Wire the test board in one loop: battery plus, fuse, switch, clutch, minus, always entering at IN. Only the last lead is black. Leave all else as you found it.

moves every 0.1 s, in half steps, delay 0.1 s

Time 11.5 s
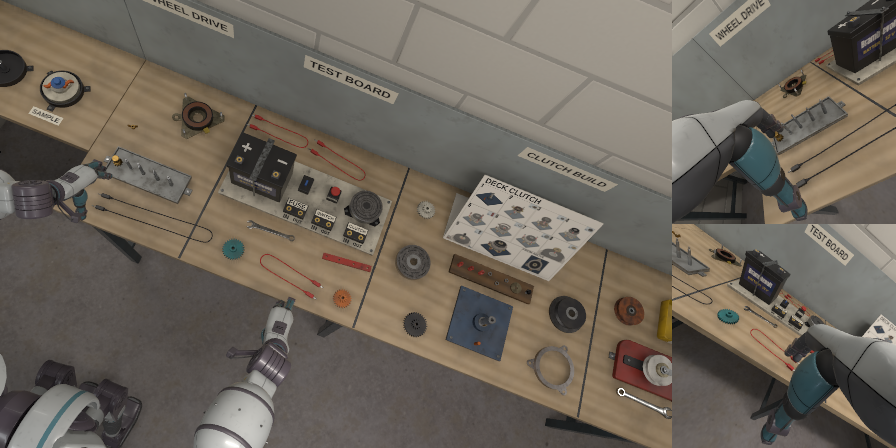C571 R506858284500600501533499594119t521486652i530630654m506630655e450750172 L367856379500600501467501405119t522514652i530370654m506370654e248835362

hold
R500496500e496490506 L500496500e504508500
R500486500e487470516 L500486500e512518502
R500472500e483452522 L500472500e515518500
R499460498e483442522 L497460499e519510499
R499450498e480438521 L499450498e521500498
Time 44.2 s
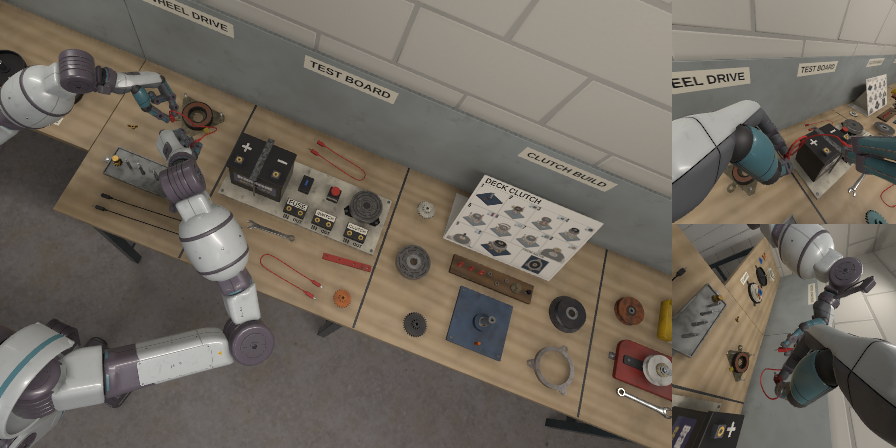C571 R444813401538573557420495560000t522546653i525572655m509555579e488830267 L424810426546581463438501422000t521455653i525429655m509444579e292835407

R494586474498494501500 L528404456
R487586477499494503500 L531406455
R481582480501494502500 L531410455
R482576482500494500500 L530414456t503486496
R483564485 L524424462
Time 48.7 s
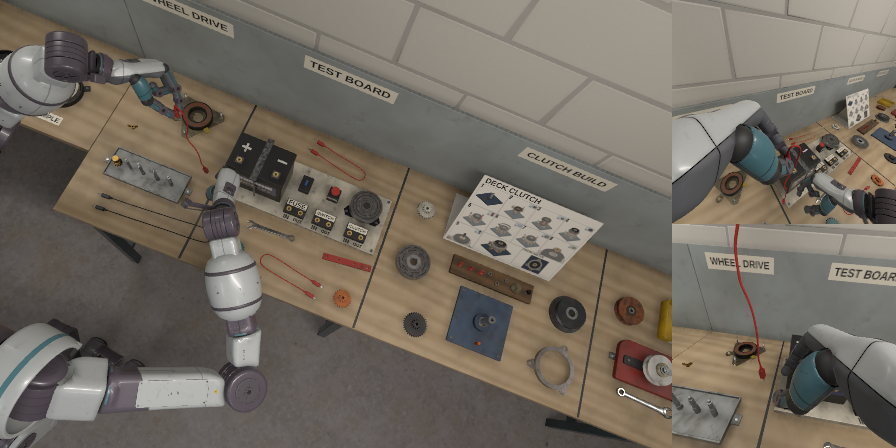C571 R456851391460585534551490585016t521533653i523583655m509555593e483850243 L435774409546581464438500422000t523455653i525429655m509444579e311812408

R500516506494518517500
R500512504496514512500
R501506502499508507500
R500502500
hold
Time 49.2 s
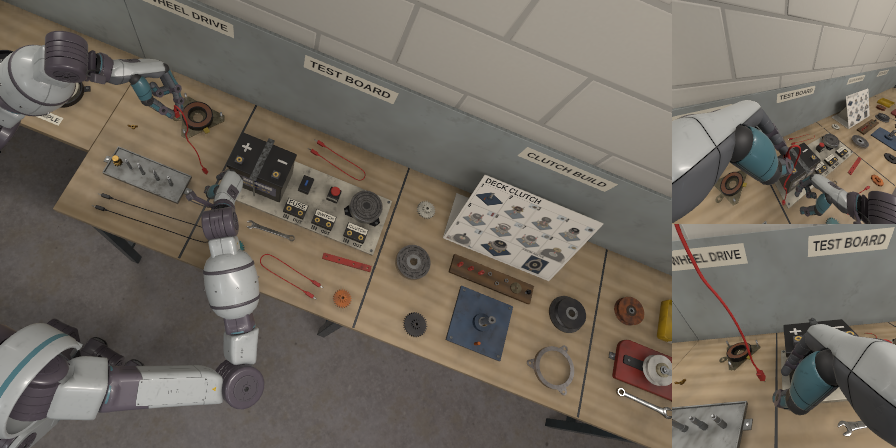C571 R456854392454581537563500578016t521533653i523583655m509555593e482853244 L435774409546581464438500422000t523455653i525429655m509444579e311812408

hold
hold
hold
hold
hold
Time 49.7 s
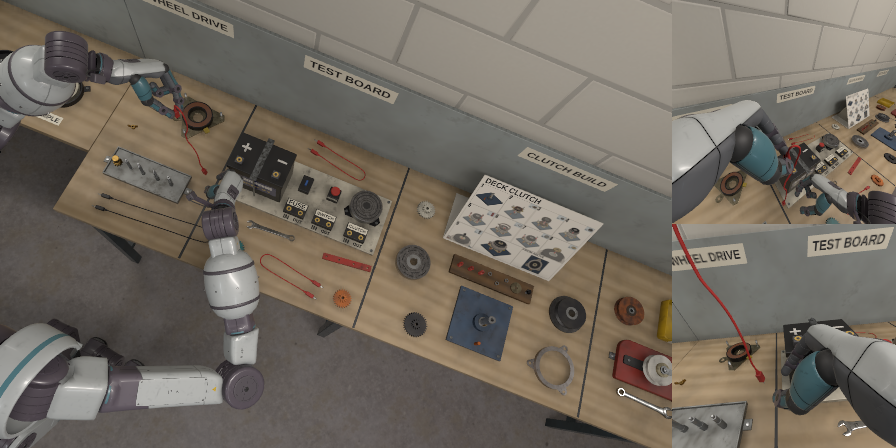C571 R456854392454581537563500578016t521533653i523583655m509555593e482853244 L435774409546581464438500422000t523455653i525429655m509444579e311812408

hold
R499500503
R493506516498500496500
R486512529499500492500
R482514535498500490500e492510540
R480514536498500490500e493508542
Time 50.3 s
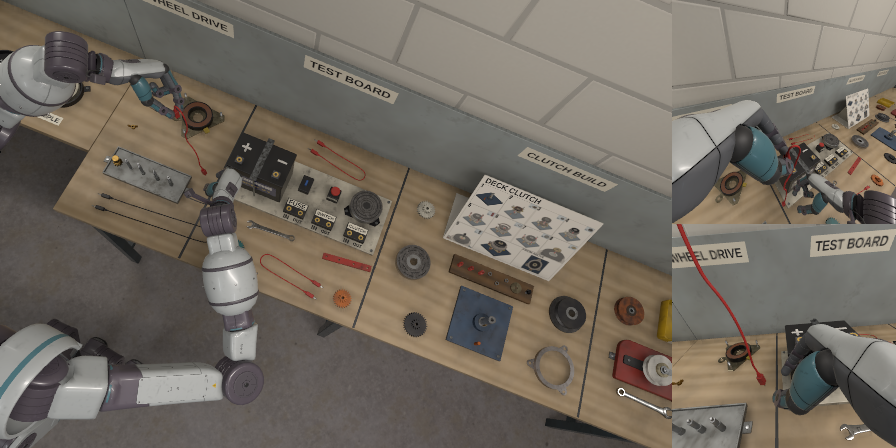C571 R454856396457583536563498578016t521533653i523583655m509555593e481855251 L435774408546581464438500422000t523455653i525429655m509444579e311812408

R477510533
R473510528
R476506521
R480504515
R488500507
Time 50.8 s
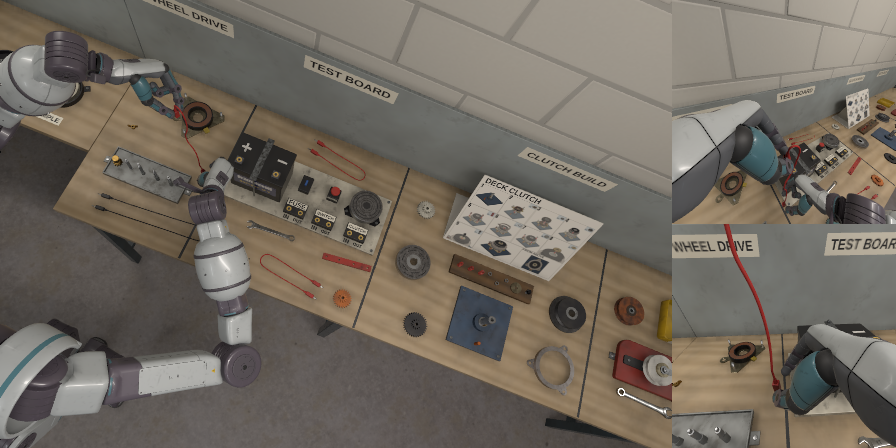C571 R448859404460584536563497578016t521533653i523583655m509555593e478858259 L435774409546581464438500422000t523455653i525429655m509444579e311812408

R494500502
R500500500
hold
hold
Rt500503500i500498500
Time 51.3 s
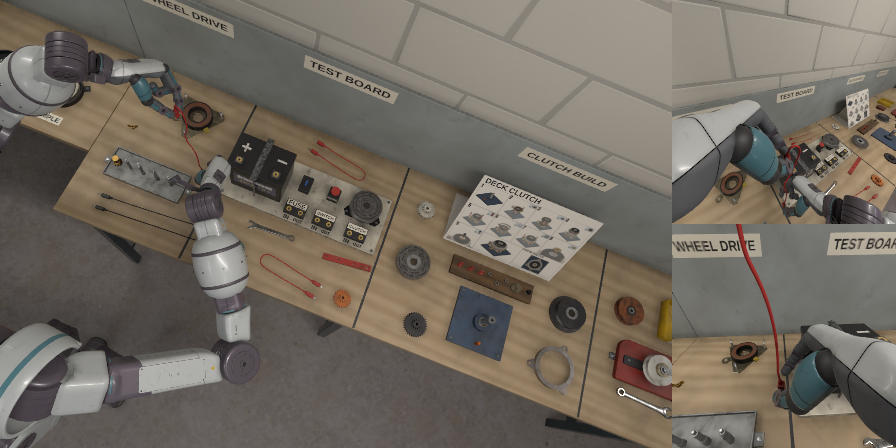C571 R447859405460584536563497578016t521533653i523583655m509555593e478858260 L435774409546581464438500422000t523455653i525429655m509444579e311812408

Rt500506500i500495500
Ri500495500
Rt500505500i501494500
Rt500505500i501494500
Rt500505500i501494500
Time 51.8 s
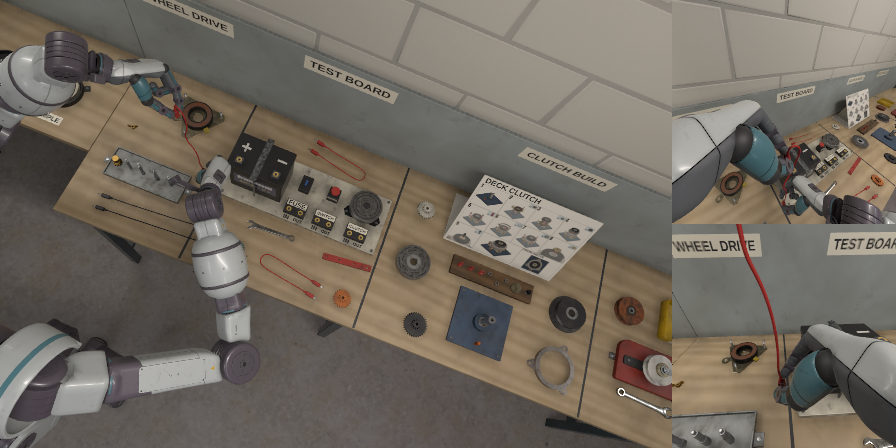C571 R447859405460584536563497578005t521540653i524576655m509555593e478858260 L435774409546581464438500422000t523455653i525429655m509444579e311812408

Rt500505500i501494500
Rt500505500i501494500
Rt500503499i500497499
Rt501509497i501492497m500500498
Rt501515494i502486494m500499496
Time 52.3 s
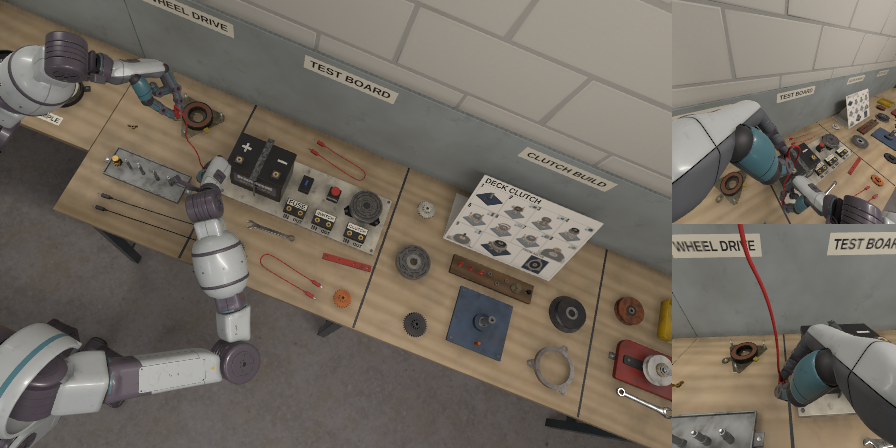C571 R447859405460584536563497578000t521543654i524572655m509555592e478858260 L435774409546581464438500422000t523455653i525429655m509444579e311812408

Rt502516494i503484494
Rt502516494i503484494m500500496
Rt502516495m500500496
Rm500500496
Rm500500496
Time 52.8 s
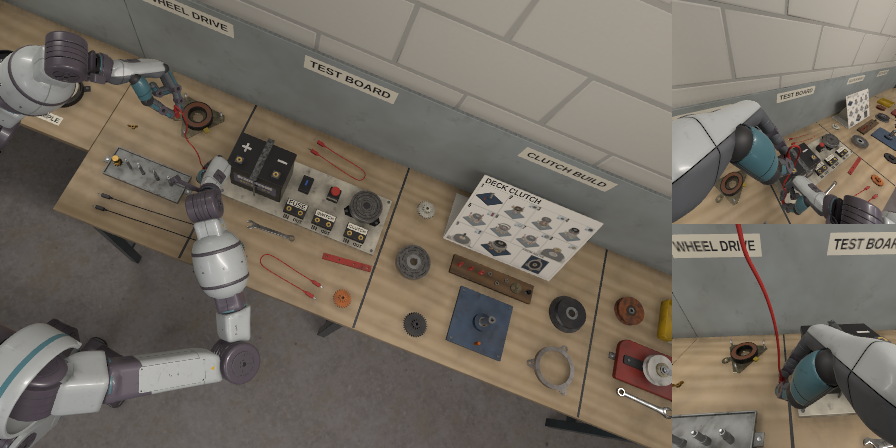C571 R447859405460584536563497578000t521545653i525571655m509554586e478858260 L435774409546581464438500422000t523455653i525429655m509444579e311812408

hold
R504498498m500500496 L502504499e494496502
R519494488 L503522492500496500500
R539490473m500500496 L506546483500492500500
R558488457501500502500 L513570473500490500500
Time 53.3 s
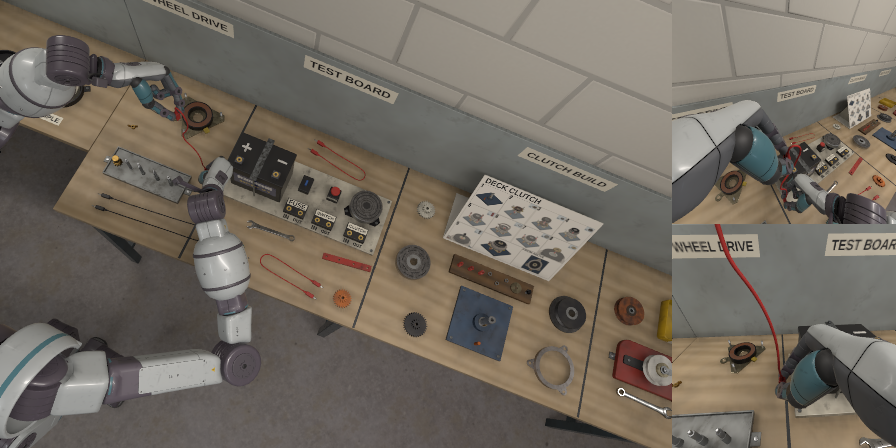C571 R451857402460584536563497578000t521545653i525571655m509554581e479857256 L435779407547581465440500420000t523455653i525429655m509444579e309814408

R575490446501498502500 L517586467500488500500
R583490443502498504500m500502499e523456419 L518592465500488500500
R584492442500498504500 L517594463499488503500
R587494443499496503500 L515594464499488503500t502487496i501515494
R586502446499492503500 L518596465500486500500
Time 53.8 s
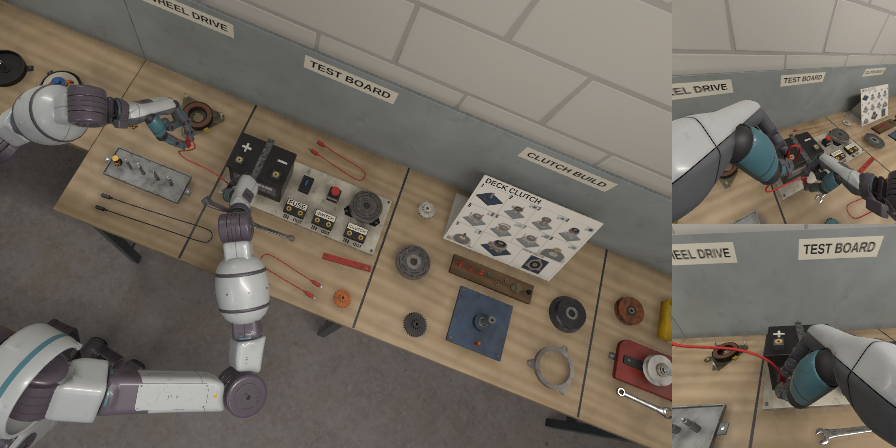C571 R472855386458583535561498579000t521545653i525571655m509556579e485846236 L440803398550581470449500414000t523455653i525429655m509444579e308830405

R587506449499486503500 L519594462500484500500e502554484
R592510454500484504500 L520592459500484500500e506550483
R596510465502484504500 L523590456501484502500e515550479
R601508478501484502500 L529586454501484502500e524548475
R603504493499484503500 L540580454498482501500e538542472
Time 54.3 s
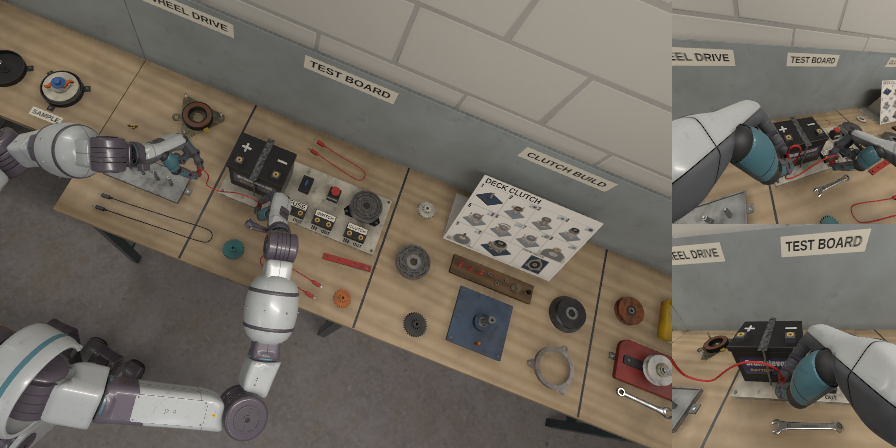C571 R497857375451582529549499587000t521545653i525571655m509556579e486841227 L446828387555581479463500407000t522456653i524429654m509445579e311845399

R604502505498486501500 L549578461498480501500e547538468
R600508518500488500500 L556576484501480502500e549532467
R592518525500488500500 L558576511501480502500e542526470
R559544534500490500500 L555572529500484500500e533522476
R524562542 L549564536500488500500e527518481
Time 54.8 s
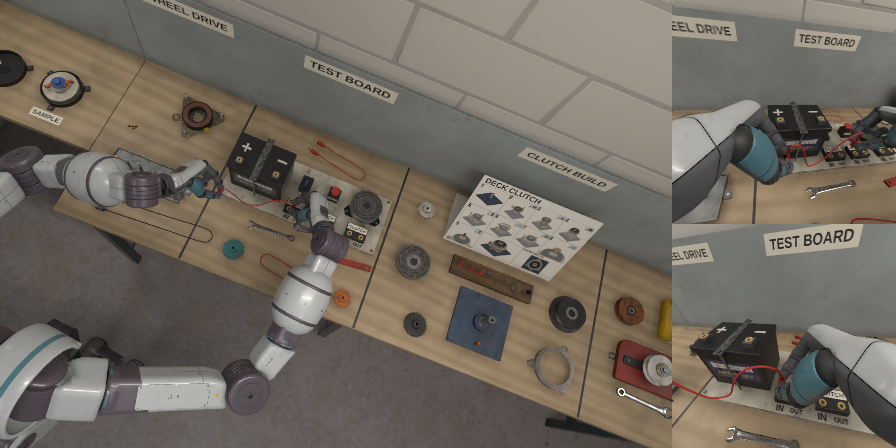C571 R521861379446581523538499592000t521545653i525571655m509556579e486844247 L461848385557581488480499402000t522456653i524429654m509445579e322853391

R502562538499498498500 L539548532502490499500e522514485
R498542527t503516495 L527532524502492499500e515508490
R498522512 L513516512e508504493
L503504503e501502497
R500500500 Le498500501
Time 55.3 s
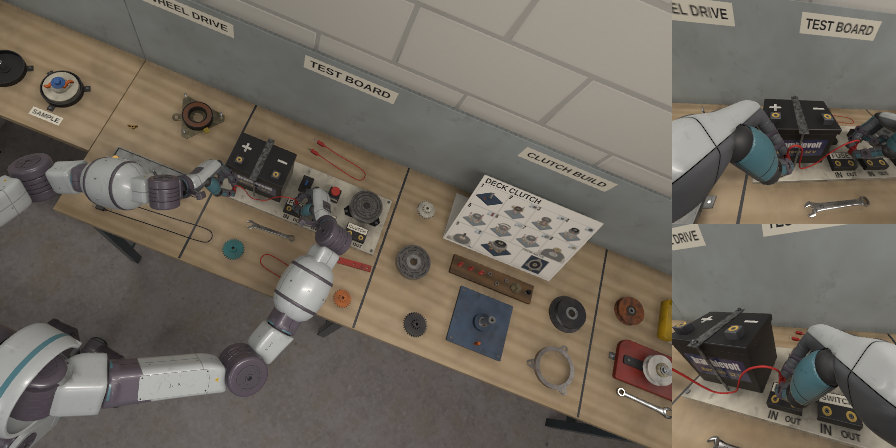C571 R522871385446581523537499593000t522545653i525571655m509556579e484848253 L467856390558581491485500401000t522456653i524429654m509445579e326855388

hold
hold
hold
R491508499498500501500t504524491i504476490
R481516501499500503500t505530488i505470487
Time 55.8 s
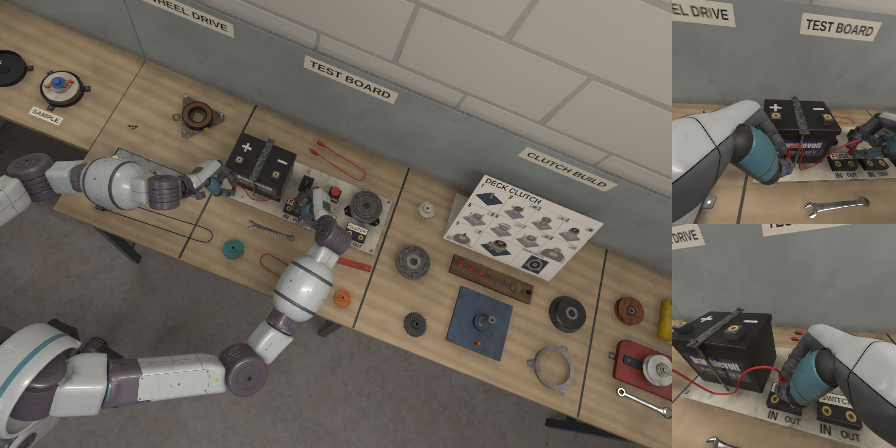C571 R521872385446581522537500593000t522545653i526571655m509556579e484848253 L467856390558581491485500401000t522456653i524429654m509445579e326855389

R477520503t505531487i505469486
R479520502501500502500
R485518500
R489516500
hold
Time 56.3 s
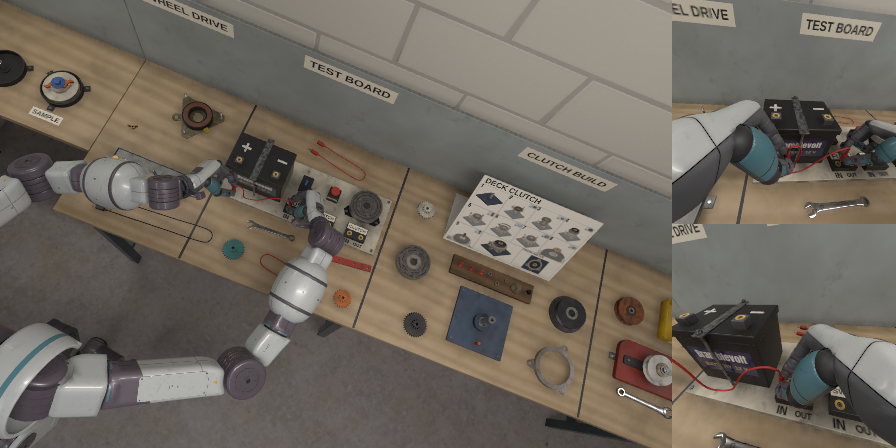C571 R516877385445580522538500593000t521545653i524570655m509556579e483851251 L467856390558581491485500401000t522456653i524429654m509445579e326855389

R498502501
hold
hold
R500502500
R498506501499500503500
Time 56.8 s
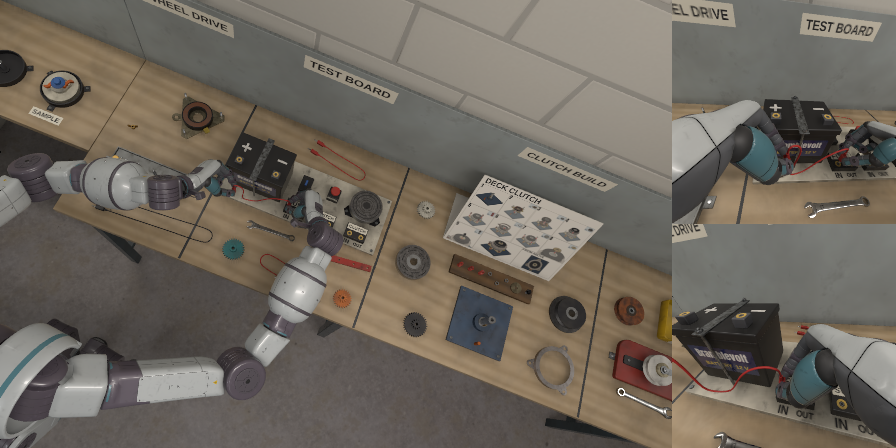C571 R516877386445580522538500593000t521545653i524570655m509556579e482851251 L467856390558581491485500401000t522456653i524429654m509445579e326855389

R498510501 Lt501486496
R500512500
R500512500
R500512500
R500514500
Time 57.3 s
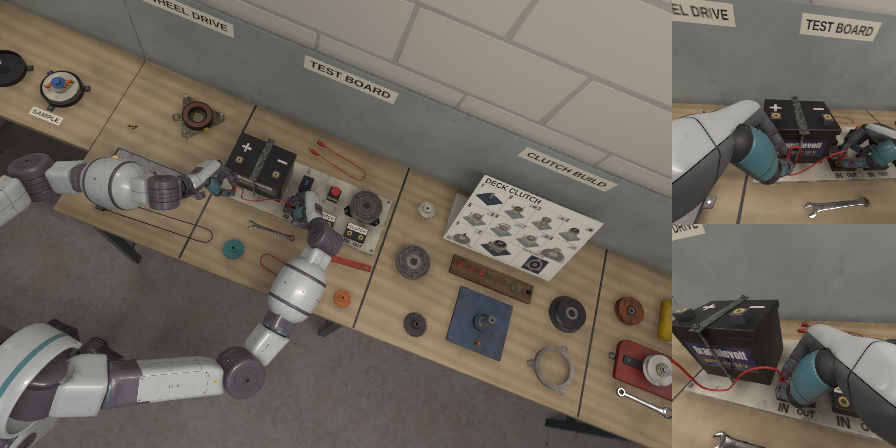C571 R516880386444580522537501593000t521545653i524571655m509556579e482852252 L467856390558581491485500401000t522456653i524429654m509445579e326855389

R500516500
R500520500
R500520500
R498522501
R498524501
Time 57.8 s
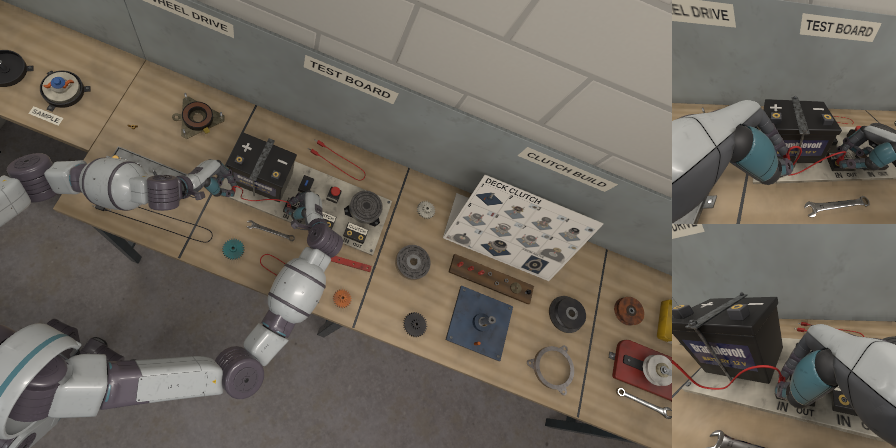C571 R516882386444580523538500593000t522545653i524571655m509556579e481853252 L467856390558581491485500401000t522456653i524429654m509445579e326855388

R498528501
R498532501
R497526499t503531487
R503502501500500500500
hold
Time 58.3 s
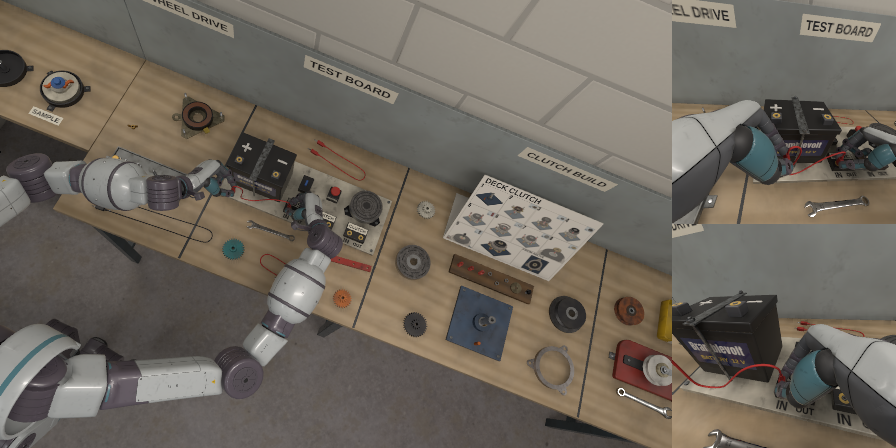C571 R516882386444580523538500593000t522545653i524571655m509556579e481854252 L466856390558581491485500401000t522456653i524429654m509445579e326855388

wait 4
Rt504529488i506471487
R501504502t501515495i502486495
Rt499500500i500500501
R501502502t500499500i500501500
R503498501 L501500502
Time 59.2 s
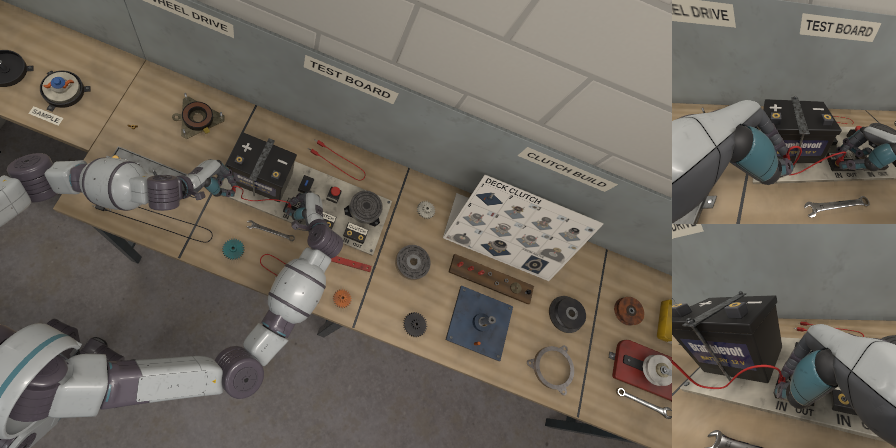C571 R516882386444579523538500593001t521543653i524572656m509556579e481854252 L467856390558581491485500401000t522456653i524429654m509445579e326855389

R509484496t500500499i500501499 L500484511500502500500
R519462492t500500499 L498464522500504500500
R526436489t500496500i499505500m500500501 L496444532500506500500
R523422488t500493500i499508500m500498505 L495434536500508500500e495458524
R509412490i499507500m500496507 L494428543499510498500e492452527
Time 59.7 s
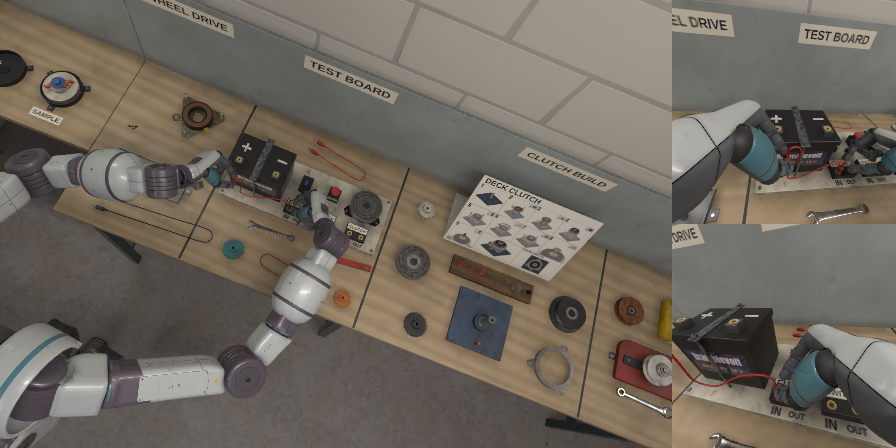C571 R521870384444579523538500593006t522540653i524577655m509556580e484849252 L466845396557581489481500402000t522456653i524429654m509445579e326849392

R490410491499502503500t500496500m500499506 L490426545499512498500e489454526
R476408495m500500504 L484424545500512500500e486456523
R472408496499502503500m500500503 L479426545500510500500e483460522
R473408498499502503500m500500503 L476444548499512498500e478468520
R473414502m500500503 L481472553499512498500e474482517
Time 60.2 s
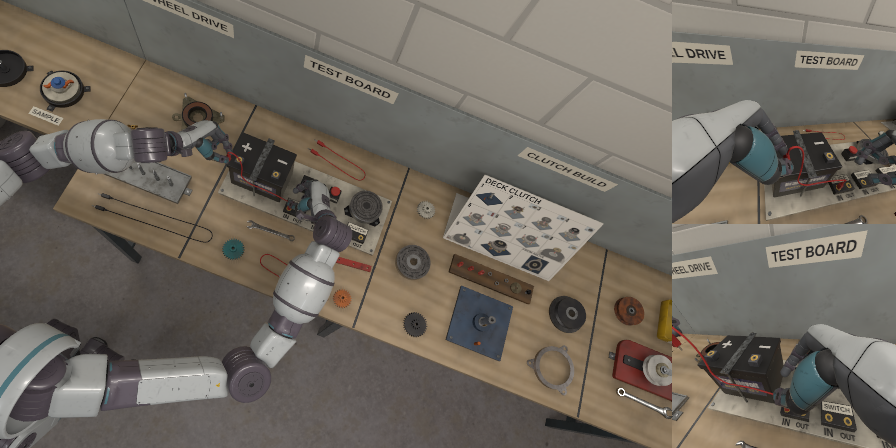C571 R516845382443579523540501592011t521536653i523581655m509553588e487840250 L462827408556581482470500405000t522456653i524429654m509445579e322838398

R473414509499502503500m500500503 L498508548499508498500
R475426512m500500503 L515542533500504500500
R482442509499500503500m500500503 L521550520500502500500
R488460507499500503500 L518536512
R493478503m499501502 L509518505t502485495i502513495
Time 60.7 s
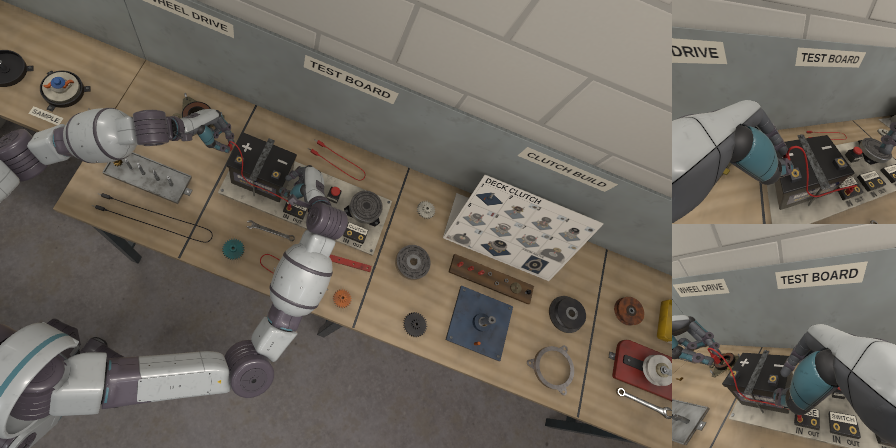C571 R510827385442578523540503591011t521536653i523581655m509553592e489834254 L465834416555581479466499406000t522456653i524429654m509445579e321840398

L501506502
hold
R500500500
L503502497t502482494i503517494
L510506494t503472488i505527488m500500501
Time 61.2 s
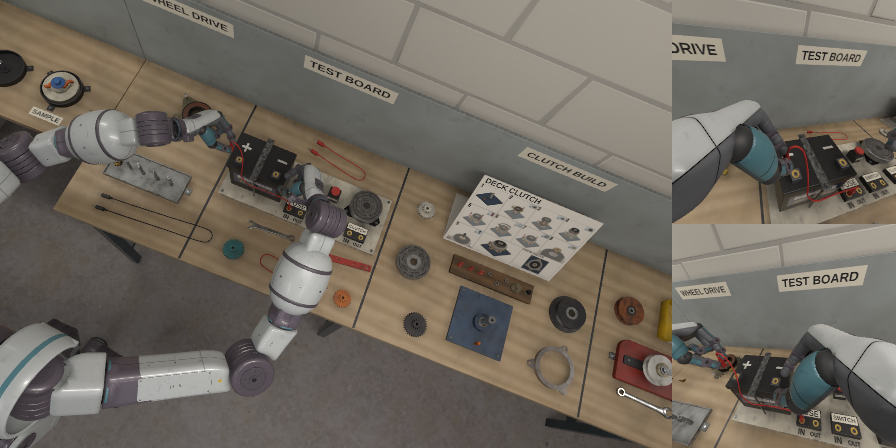C571 R510826385442578523540503591012t521536653i523581655m508554593e489834255 L465834417555581480466500406000t522455653i524429654m509445579e321841398

L517512489t504471488i506528487
L520514485t504470488i505529487
L518514486t505471488
L515512490m500500499
L512510493
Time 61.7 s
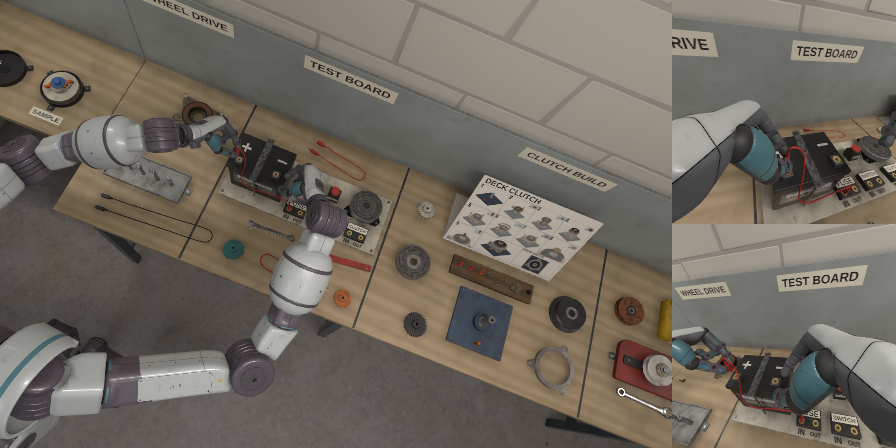C571 R510826385442578523540503591012t521536653i523581655m508554593e489834255 L469838413555581480466500406000t521454652i525429654m509445579e324842396

L507506495
hold
hold
hold
L500502500e497494503
L498506501496500500500
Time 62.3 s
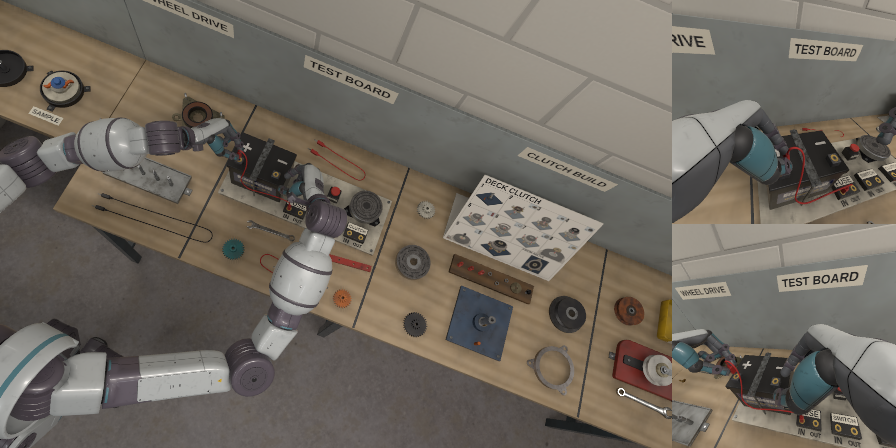C571 R510826385442578523540503591012t521536653i523581655m508554593e489834255 L470839413555581480466500406000t521454652i526429654m509445578e325842395

L498508501494500500500
L498510501t506471487
L500510500
L500512500
L500512500
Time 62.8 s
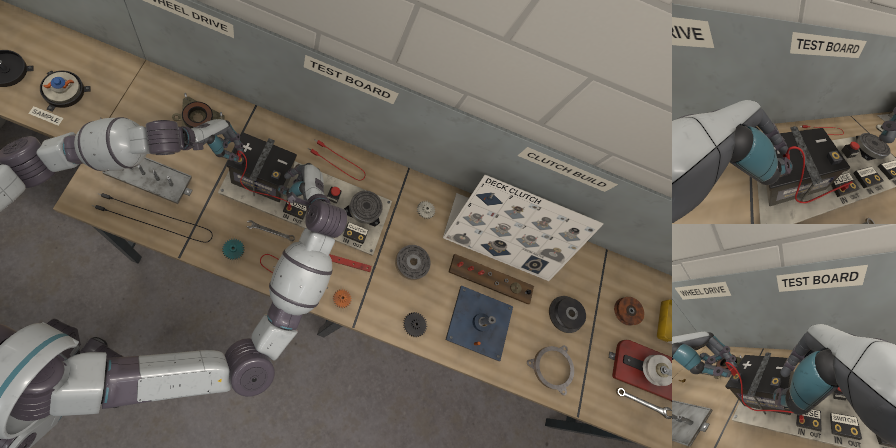C571 R510826385442578523540503591012t521536653i523581655m508554593e489834255 L470841413555580478466497406000t521454652i526429654m509445578e324843395

L500514500
L500514500
L501502502500500500500
L503496501t506471488i504530486
hold
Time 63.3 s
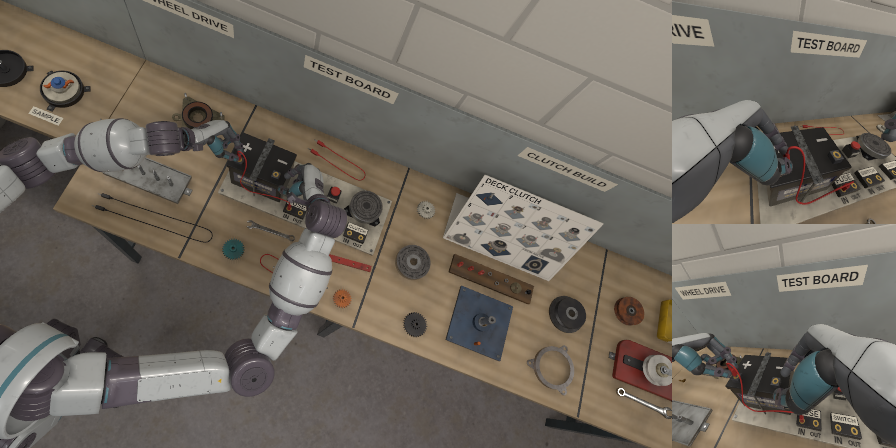C571 R510826385442578523540503591012t521536653i523581655m508554593e489834255 L470842413555580478466497406000t521454652i526429655m509445578e324844395

hold
hold
hold
hold
L499498498
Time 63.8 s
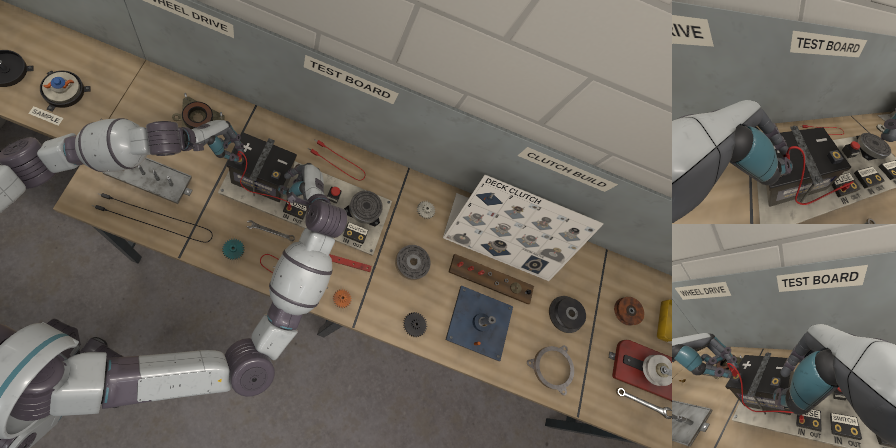C571 R510826385442578523540503591012t521536653i523581655m508554593e489834255 L470842413555580478466497406000t521454652i526429655m509445578e324844395

L499500498t507471488i504530486
L500504500
L500508500
L500514500
L500518500499500503500
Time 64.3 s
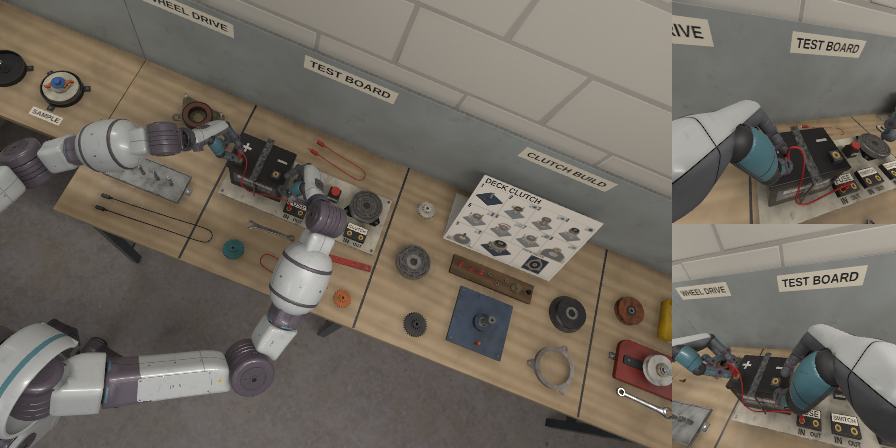C571 R509826385442578523540503591012t521536653i523581655m508554593e489834255 L470842413556580478466498406000t521454652i525429654m509445578e324844395

L500520500
L500524500
L502528499
L502530499
L502530499t502471487
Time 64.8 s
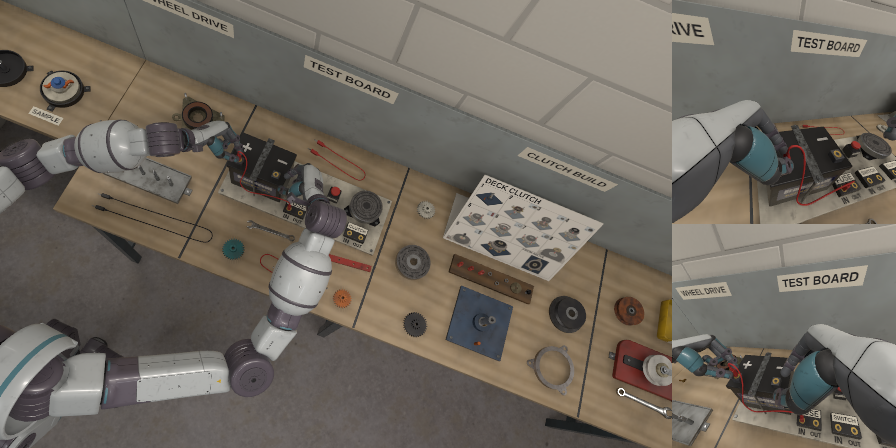C571 R509826385442578523540503591012t521536653i523581655m508554593e489834255 L470844413556580478466498406000t523454652i525429654m509445578e324845394

hold
R503502501 L503502501498500501500
hold
L502504499501500502500
hold
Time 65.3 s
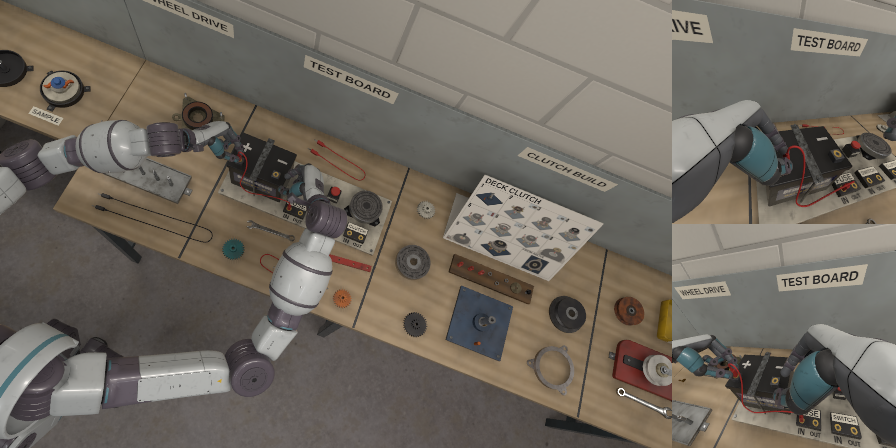C571 R510827385442578523540503591012t521536653i523581655m508554593e489834255 L470844413556580478466497406000t521454652i525429654m509445578e324846394

hold
hold
Lt503483495i503517494
L500504500t500498500i500502500
L500502500t500501500i500499500
R500498500 L498498501
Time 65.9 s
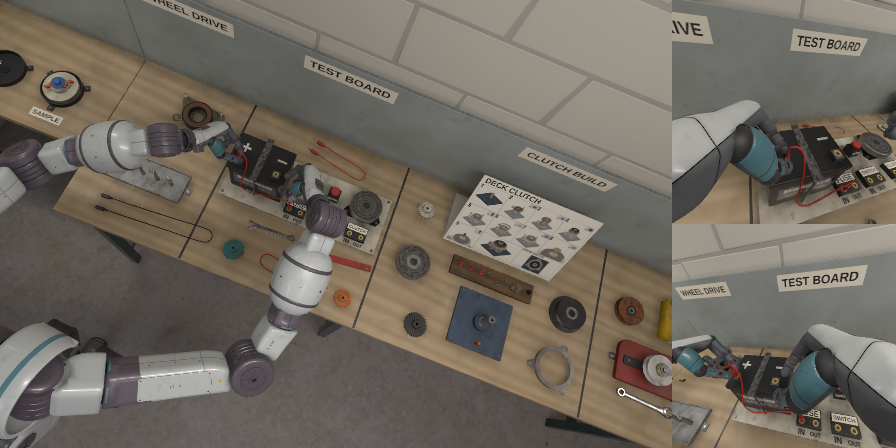C571 R509826385442578523540503591012t521536653i523581655m508554593e489834255 L470843413555580478466498406000t521455653i525428655m509445578e324845394

R501486502 L491482504t500500499i500500499
R500470500 L481462508498500501500t500501499i500500499
R498454501 L471436509t500504499i499497499
R497446499 L470420510t500507500i498493500m500501506e491456521
R498438501 L480408508t501507501e499444520
